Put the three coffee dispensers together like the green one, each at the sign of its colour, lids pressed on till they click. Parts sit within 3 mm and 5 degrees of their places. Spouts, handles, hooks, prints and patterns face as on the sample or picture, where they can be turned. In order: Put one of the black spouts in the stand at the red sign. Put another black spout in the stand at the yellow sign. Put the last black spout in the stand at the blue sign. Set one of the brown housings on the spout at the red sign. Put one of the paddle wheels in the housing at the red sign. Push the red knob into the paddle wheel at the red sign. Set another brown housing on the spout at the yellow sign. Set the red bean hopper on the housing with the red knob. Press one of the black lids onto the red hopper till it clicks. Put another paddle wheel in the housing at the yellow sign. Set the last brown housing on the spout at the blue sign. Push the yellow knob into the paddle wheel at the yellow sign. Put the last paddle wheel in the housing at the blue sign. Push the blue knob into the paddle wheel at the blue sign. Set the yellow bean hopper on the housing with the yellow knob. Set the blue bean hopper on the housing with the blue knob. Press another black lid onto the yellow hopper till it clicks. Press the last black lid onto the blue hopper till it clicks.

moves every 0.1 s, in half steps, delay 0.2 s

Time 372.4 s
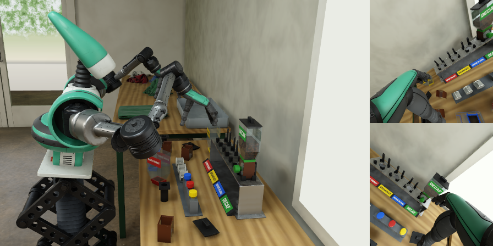C517 R513595555501600501598499520096t515488623i521606624m504606625r487607622l472604602e470582474 L480593654501600500402501480096t515512623i521394624m504394625r488393622l472396602e402587701

hold
R498492499 L498492499
R498478499e497486503 L498478499e506494496
R497458501501500498500e494470504 L496460499501500498500e507482494
R497442501e492456505 L496444499e508470490
R496442499e493452506 L496442499e512468490
R498444499e493452506 L500442500e514468490
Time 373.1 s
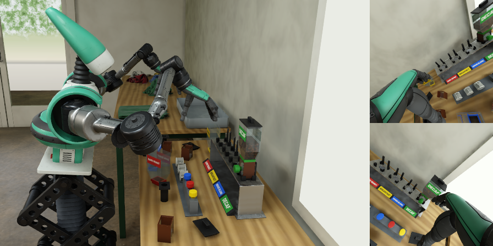C517 R513588555501600501598498520096t515488623i521606624m504606625r487607622l472604602e469577475 L479586654502600500402502480096t515512623i521394624m504394625r488393622l472396602e403584700

R502454501e492456504 L502454501e510468491
R502462501e493460502 L504462501e503470493
R502466501e491460501 L502464501e503472493
R502472501e492464499 L502472501e499472491
R503486499499500502500e494478500 L500488500499500502500e500488494
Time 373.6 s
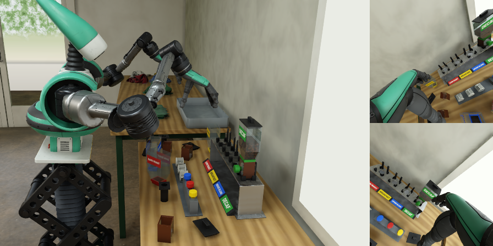C517 R513576555501600501598499520096t515488623i521606624m504606625r487607622l472604602e467566476 L480574654501600500402501480096t515512623i521394624m504394625r488393622l472396602e405576697

hold
R500504500
hold
hold
hold
